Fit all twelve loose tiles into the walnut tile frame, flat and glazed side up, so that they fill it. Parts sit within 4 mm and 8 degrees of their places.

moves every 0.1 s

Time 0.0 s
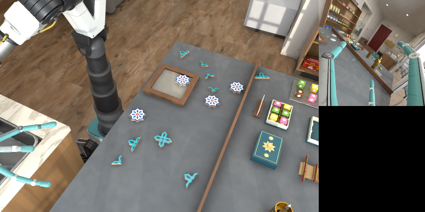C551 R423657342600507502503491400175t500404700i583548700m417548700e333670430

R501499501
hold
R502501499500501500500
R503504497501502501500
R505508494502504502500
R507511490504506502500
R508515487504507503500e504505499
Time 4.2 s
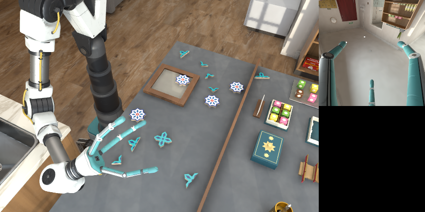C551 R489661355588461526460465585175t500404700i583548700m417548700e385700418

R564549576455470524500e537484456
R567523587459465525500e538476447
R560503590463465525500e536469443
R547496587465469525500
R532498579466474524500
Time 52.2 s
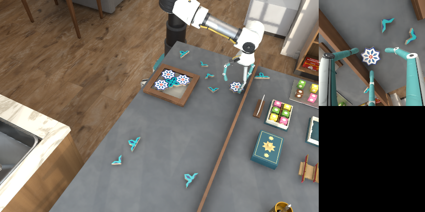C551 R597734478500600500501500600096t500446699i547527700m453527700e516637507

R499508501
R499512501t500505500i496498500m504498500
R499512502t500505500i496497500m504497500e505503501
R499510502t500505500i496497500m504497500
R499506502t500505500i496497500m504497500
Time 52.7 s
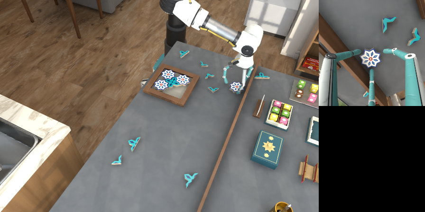C551 R597739478500600500501500600080t500455699i541523700m459523700e517638507

R500503501t500505500i496498500m504498500
Rt500505500i495498500m505498500
Rt500505500i495498500m505498500
Rt500505500i495497500m505497500
Rt500505500i496497500m504497500
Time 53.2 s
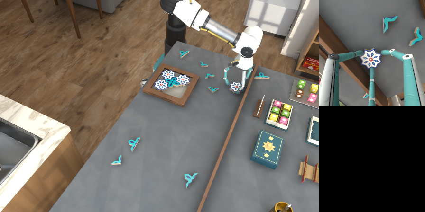C551 R597740478500600500501500600065t500463699i534520700m465520700e517638507

Rt500505500i499500500m500499500
Rt500503499i495498499m505497499
Rt500506499i490494498m511494498
hold
R499496502i492496499
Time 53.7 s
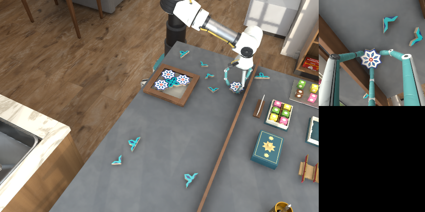C551 R597740478500600500501500600061t500465699i532517699m466520700e517638507

R499493502i493498499
R500488502i493499499
R499483502t500505499m510494498
R497478502497498498500
R494475502494495497500
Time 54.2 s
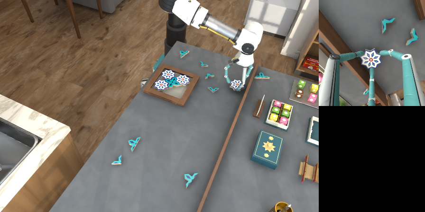C551 R597735478501600499500501600061t500465699i531518699m466520700e516636507

R488476502490491494500
R483479502485486492500i492499499
R475482503481480492500
R469484503478475494500
R463486502477469498500
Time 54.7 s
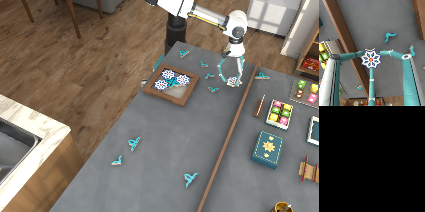C551 R589728477512597477478525594061t500466699i531518699m465520700e499628507

R458489501477465502500
R454490499480461508500
R451491498483459514500
R450492496487458518500
R449494496489457521500
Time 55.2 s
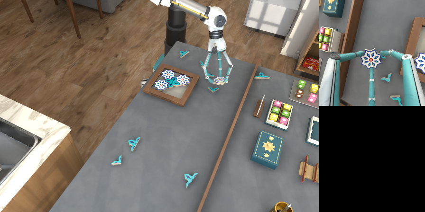C551 R571724475516591462429538560061t500466699i531518699m465520700e482618511

R449496495491457522500
R449497495492457523500
R449498495492457523500i493499499
R449499495493457524500
R449500494495457524500e478481513
